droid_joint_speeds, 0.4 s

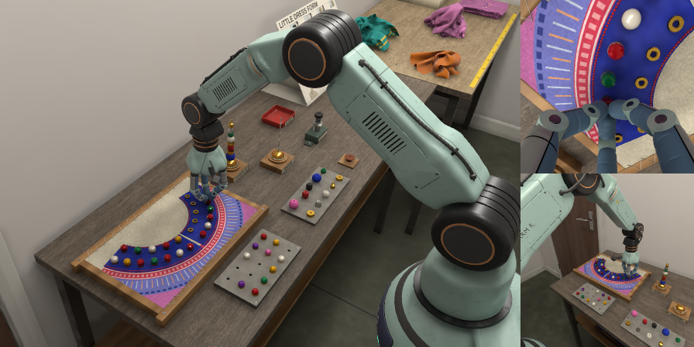R joints 26 44 84 4 45 -27, 501 -252 859, -1 0 -100, 100 -2 -1, 2, tips 0 -8 147, 8 5 147, -8 5 147. Torso joints 278. Base. Camera 244 612 1646, 11 -77 -62, -98 -18 5

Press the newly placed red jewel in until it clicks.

[0.00, 0.06, -0.02, 0.00, -0.03, 0.00, 1.00, 0.000, 0.012, -0.006, -0.014, -0.010, -0.009, 0.019, -0.009, -0.011, 0.000, 0.000, 0.000, 0.000]
